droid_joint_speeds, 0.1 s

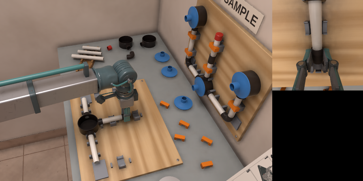R joints -10 85 160 164 0 -85 10, 820 133 892, 0 0 -100, 0 100 0, 24. Torso joints 696. Base. Camera 682 -455 1662, 20 66 -72, 96 -28 1

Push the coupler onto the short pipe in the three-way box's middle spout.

[0.00, 0.00, 0.000, 0.000, 0.00, 0.00, 0.00, 0.86, 0.000, 0.000, 0.000, 0.00]
